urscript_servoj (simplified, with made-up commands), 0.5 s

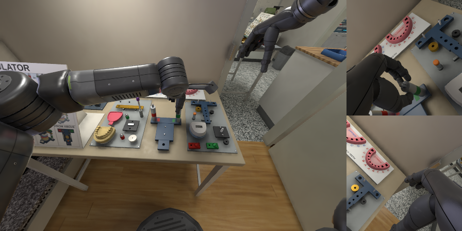R joints 136 64 -86 95 -90 92 -149, 507 -358 1107, 0 0 -100, 100 0 0, 96, tips 15 -12 123, 21 106 124, 4 106 125, -13 107 122, -28 104 102. L joints 111 4 -88 91 66 -78 69, 516 -125 916, 0 0 -100, -94 35 0, 20, tips 14 -29 124, 24 -64 126, 6 -64 125, -10 -43 56, -22 -41 51. Torso joints 170. Base. Camera 171 -20 1250, 67 -16 -72, -20 -98 4
right: servoj([2.3722, 1.1211, -1.5075, 1.6629, -1.5782, 1.6112, -2.5998])
right: rq_move(0)
right: set_thumb([0.015, -0.012, 0.123])
right: set_index([0.021, 0.106, 0.124])
right: set_middle([0.004, 0.106, 0.125])
right: set_ring([-0.013, 0.107, 0.122])
right: set_little([-0.028, 0.104, 0.102])
left: servoj([1.9317, 0.0770, -1.5419, 1.5860, 1.1521, -1.3557, 1.2084])
left: rq_move(201)
left: set_thumb([0.014, -0.029, 0.124])
left: set_index([0.024, -0.064, 0.126])
left: set_middle([0.006, -0.064, 0.125])
left: set_ring([-0.010, -0.043, 0.056])
left: set_little([-0.022, -0.041, 0.051])
set_torso([0.170])
set_base([0.000, 0.000, 0.0000])

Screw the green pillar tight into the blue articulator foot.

right: servoj([2.3691, 1.1195, -1.5095, 1.6652, -1.5799, 1.6083, -2.5964])
left: servoj([1.9745, -0.2012, -1.5948, 1.2910, 1.2005, -1.8211, 1.9280])
left: rq_move(196)
left: set_thumb([0.015, -0.028, 0.124])
left: set_index([0.024, -0.065, 0.126])
left: set_middle([0.006, -0.066, 0.125])
left: set_ring([-0.010, -0.041, 0.063])
left: set_little([-0.021, -0.040, 0.057])
set_torso([0.171])
set_base([0.000, 0.000, -0.0001])
